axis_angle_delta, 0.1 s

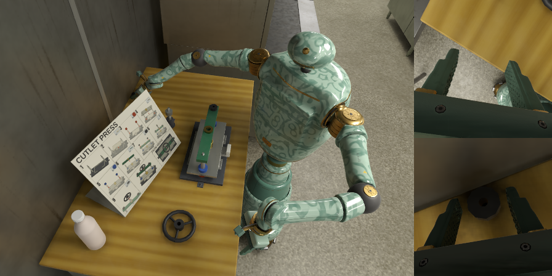R 494 -767 964, 43 -61 -67, -82 -58 0, 56. L 585 319 1119, 32 -14 -94, -42 -91 -1, 58. Base. Camera 898 514 2051, -39 -52 -76, -82 57 3

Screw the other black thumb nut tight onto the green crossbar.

right position: 0.0 0.0 0.0; gripper: 1.6
left position: 0.0 0.0 0.0
base: 0.0 0.0 0.0
